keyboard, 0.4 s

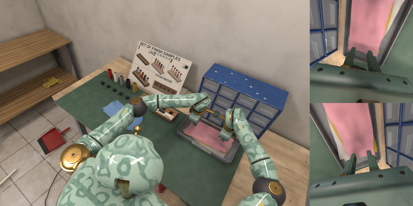R 398 779 527, 15 97 20, 60 -25 76, 30. L 268 779 622, 16 97 20, -59 25 -77, 32. Base. Camera 884, 3 72 69, 100 -5 0

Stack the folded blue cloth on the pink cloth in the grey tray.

R> a36 r6 s36 k6 j4 z5 L> a37 r7 s37 k6 j4 z5
